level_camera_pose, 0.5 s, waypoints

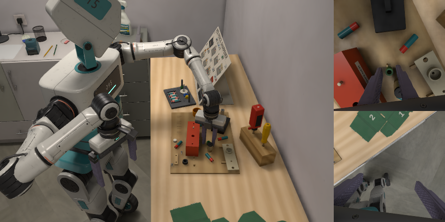R -179 792 664, 0 100 0, -65 0 -76, 128. L 169 1069 1048, 0 100 0, 92 0 -39, 33. Base. Camera 1094, -2 64 77, 100 3 0
R455698416500600500435500424128 L542767512500600500592500461033 B500500500

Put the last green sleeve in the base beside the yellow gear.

L542766512500600500592500461009
